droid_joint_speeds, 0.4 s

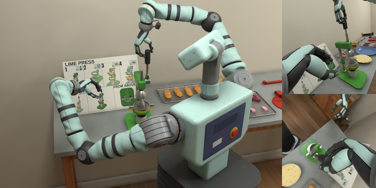R joints 131 44 -94 74 -81 106 136, 445 -50 422, -20 -42 -89, 36 81 -46, 28, tips 13 20 104, 18 60 105, 3 61 105. L joints 43 40 10 93 142 -118 35, 460 224 299, -27 -58 -77, -61 72 -34, 27, tips 12 -19 104, 18 -59 105, 4 -59 105. Torso joints 310. Base. Camera -635 851 1103, 66 -52 -54, -62 -78 0

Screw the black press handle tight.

[0.00, 0.00, 0.00, 0.00, 0.00, 0.00, 0.01, 0.57, 0.000, -0.006, 0.000, -0.002, 0.010, 0.000, 0.000, 0.006, 0.000, -0.01, 0.00, 0.00, 0.00, 0.01, 0.00, 0.00, 0.66, 0.000, 0.000, 0.000, 0.000, 0.000, 0.000, 0.000, 0.000, 0.000, 0.000, 0.000, 0.000, 0.000]
